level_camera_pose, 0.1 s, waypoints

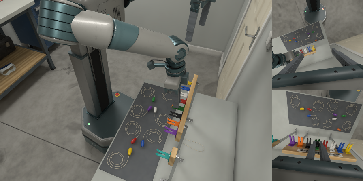R 162 623 500, 16 98 -6, 37 0 93, 16. L 234 408 698, 0 100 0, 55 0 83, 128. Camera 1697, -1 74 67, 100 1 0
R540656375516598494537500593016 L559602424500600500555500583128

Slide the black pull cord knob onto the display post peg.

R539654375516599493538500593000
